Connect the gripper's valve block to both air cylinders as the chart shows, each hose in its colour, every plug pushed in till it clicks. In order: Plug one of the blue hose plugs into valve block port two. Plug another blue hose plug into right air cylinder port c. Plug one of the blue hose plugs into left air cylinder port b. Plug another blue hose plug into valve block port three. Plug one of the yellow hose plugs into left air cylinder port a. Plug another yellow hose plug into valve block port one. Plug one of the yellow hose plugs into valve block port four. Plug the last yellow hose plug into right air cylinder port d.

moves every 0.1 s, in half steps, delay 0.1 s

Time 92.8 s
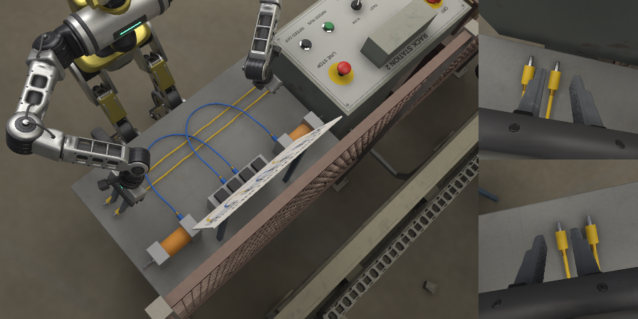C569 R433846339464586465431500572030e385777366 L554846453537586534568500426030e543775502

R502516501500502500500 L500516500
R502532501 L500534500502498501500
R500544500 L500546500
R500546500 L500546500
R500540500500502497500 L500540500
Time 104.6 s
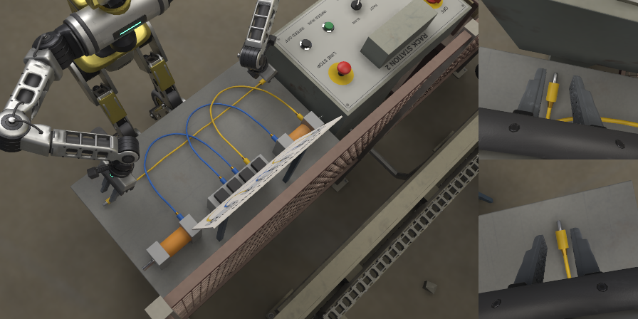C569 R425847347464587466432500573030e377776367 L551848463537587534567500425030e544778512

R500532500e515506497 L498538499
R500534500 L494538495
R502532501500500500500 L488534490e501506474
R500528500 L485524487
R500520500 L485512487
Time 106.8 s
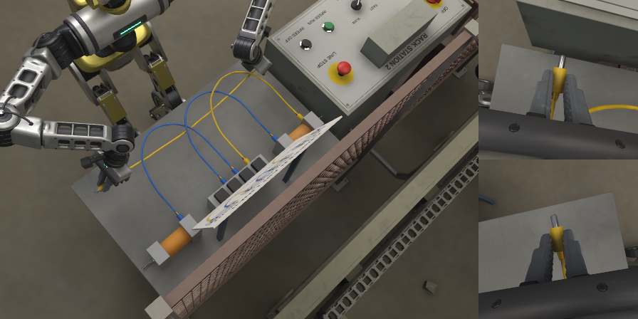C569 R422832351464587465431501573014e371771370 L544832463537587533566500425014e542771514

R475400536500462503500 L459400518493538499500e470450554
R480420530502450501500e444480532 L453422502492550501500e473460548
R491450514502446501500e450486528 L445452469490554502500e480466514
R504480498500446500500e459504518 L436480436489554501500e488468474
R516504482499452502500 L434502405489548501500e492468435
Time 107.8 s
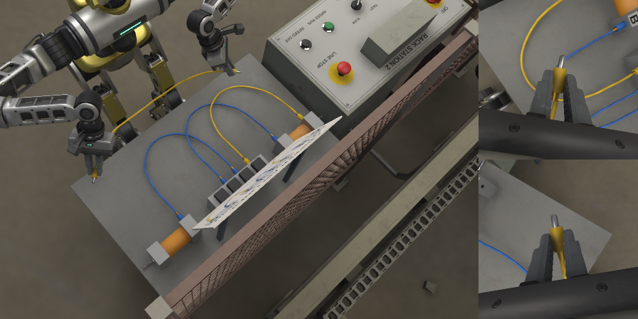C569 R423813352497587450400500505014e353770377 L515812436544589486498486401014e532753502

R542544454498470499500 L462544378490528502500
R543546452498472499500 L464548378492528501500
R544548451500472500500 L467550378492528501500
R544550451501472498500 L469552379492528501500
R546552452501472498500 L470554380492530501500
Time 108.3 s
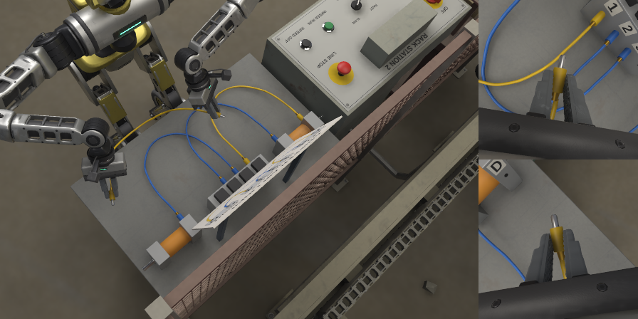C569 R434824339510587451402499478014e357774374 L505824404538588470472479406014e527759476

R547554451500470500500 L472554382492530501500
R548556449498466499500 L476556380492532501500
R550554448498464499500 L479556383490536499500
R546548452500462500500 L484550395489538501500
R542540460500462500500 L493542413489536501500
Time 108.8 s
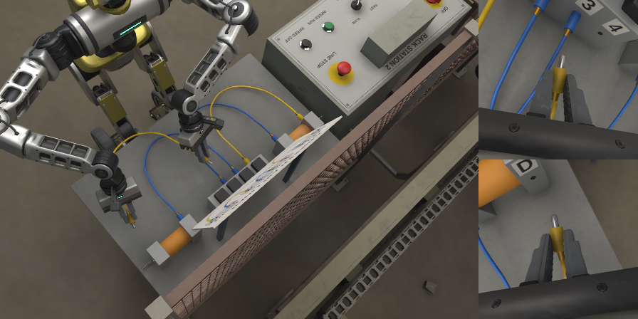C569 R447839326524587456413500451014e365779369 L497838373526585455446474420014e519774458

R533530470500472497500 L500530438492528501500
R522518480500482497500 L507520461494520500500
R513506490500490500500 L507510482
L505504494
R500500500
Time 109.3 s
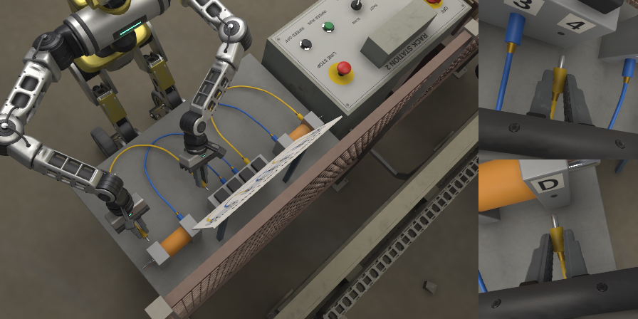C569 R454846318534586463427500432014e371782367 L497845358514583445430469436014e517783453

hold
hold
hold
R502500488 L511502496
R505500478 L522506492
R509502477e518498497 L523506488
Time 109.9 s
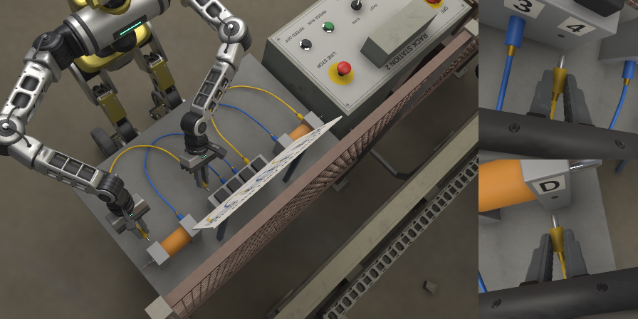C569 R454846318534587463427500432014e372782367 L498846358514582445430469436014e517784453

R511502483e518498497 L517502486
R513498485e518500497 L513498485
R514498486e521500497 L514498486
R517500483e523498498 L516500485
R517500480 L517500483
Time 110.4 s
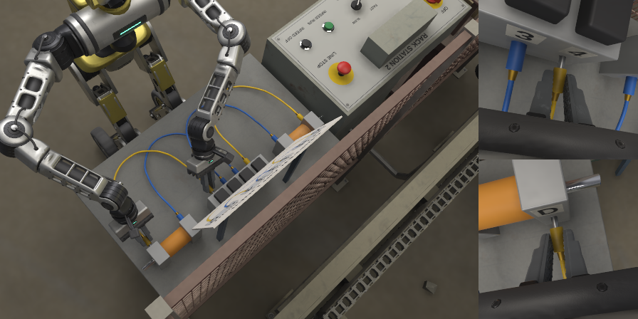C569 R457846313534587463427500432014e377782366 L502846354514583445430469436014e516786452

R519500477 L521500478498500499500
R518500479 L518500479
R518500479 L517500480
hold
L510500488
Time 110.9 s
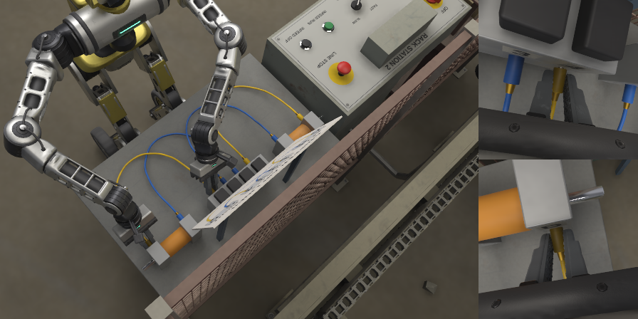C569 R460846311532588465427500432014e382783365 L505846352513583446430469435014e514788450

hold
hold
R505500494 L504500495
R499500502 L499500502
R497500503 L497500503
hold
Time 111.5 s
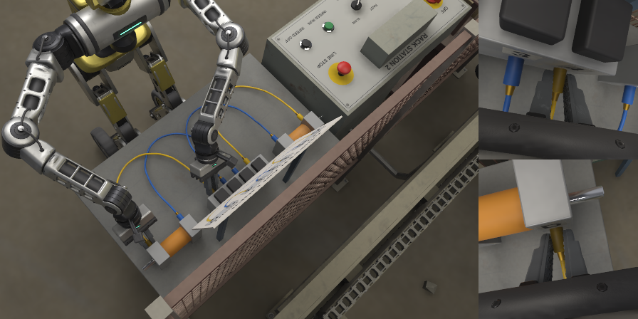C569 R460847311534587463427500432014e380782365 L505846352514582445430469436014e515788451

hold
R499500502500500500516 L499500502500500500516
hold
hold
R500500500
R500498500 L500498503
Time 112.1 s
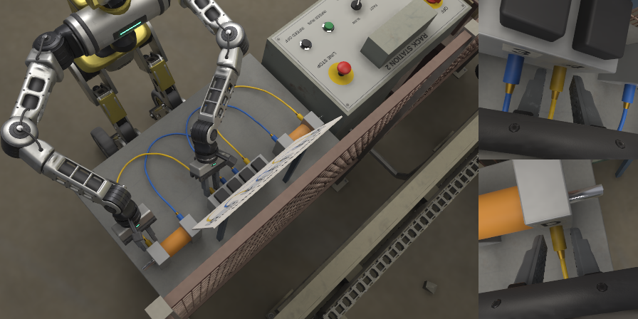C569 R459846311534587463426500432030e379782366 L504846352514582445430469436030e515787451

R495484506 L497484510
R488468514 L494470519
R479456522 L491458529
R474450528500500500540 L488450539500500500540e521452528
R465442541 L478442554
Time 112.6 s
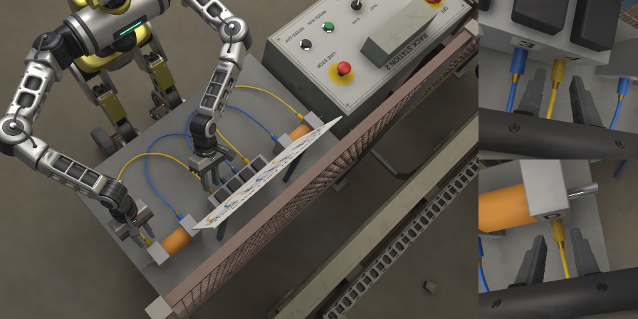C569 R457841313534587463427500432030e375780366 L503841356514582445430469436030e518783454

R456434555 L470436566
R453436562 L464436574
R453440565 L461438574
R457450560 L462448567
R462460551 L466458555
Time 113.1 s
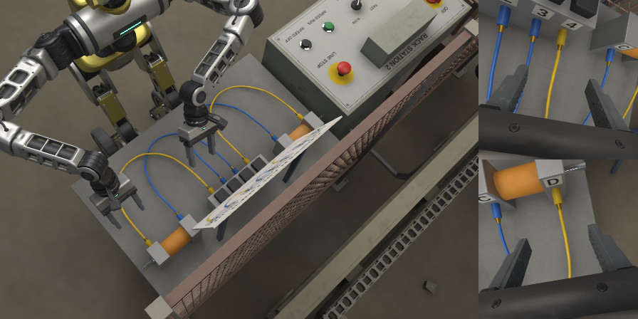C569 R446824328534586463427500432070e359777372 L495824373514582444430469436070e524768465

R471474538 L475472542
R481484526e480498512 L484482528
R491492514 L491492514
hold
hold
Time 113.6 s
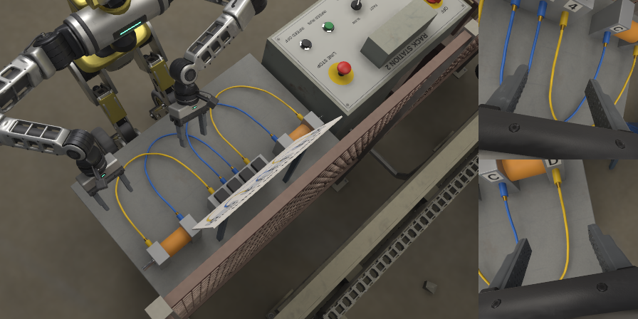C569 R439817337534586463427500432070e351777376 L489817383514582445430469436070e525762471

hold
hold
hold
hold
hold
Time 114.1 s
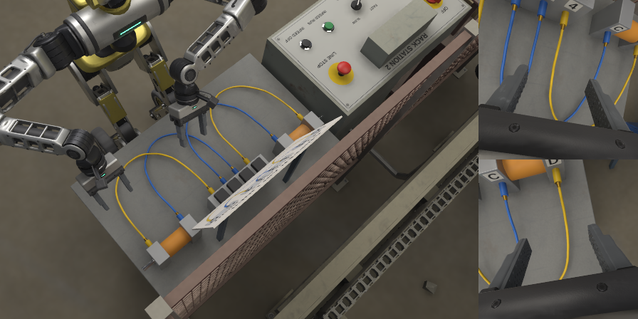C569 R439817337534587463427500432070e351777376 L489817383514582445430469436070e525762470

hold
hold
hold
hold
hold
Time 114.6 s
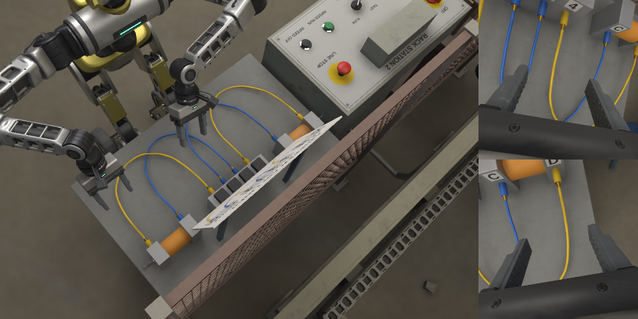C569 R439817337534587463427500432070e351777376 L489817383514582445430469436070e525762470

done
